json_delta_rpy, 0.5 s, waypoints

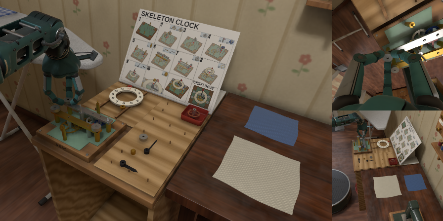R 371 279 840, 2 2 -100, -56 -83 -3, 20, tips 0 -17 152, 16 9 153, -17 10 153. Base. Camera 169 -356 1263, 56 59 -58, 76 -64 9

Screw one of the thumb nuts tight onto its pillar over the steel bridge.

{"arm": {"position": {"x": 0.3, "y": 0.4, "z": 11.8}, "rotation": {"roll": -1.3, "pitch": 0.9, "yaw": 17.5}, "grip": 0.20, "thumb": {"thumb_x": 0.0, "thumb_y": -5.5, "thumb_z": -0.1}, "index": {"index_x": 4.2, "index_y": 2.7, "index_z": -1.0}, "middle": {"middle_x": -4.8, "middle_y": 3.0, "middle_z": -0.7}}, "base": {"forward": -0.1, "left": 0.0, "turn_left": 0.0}}
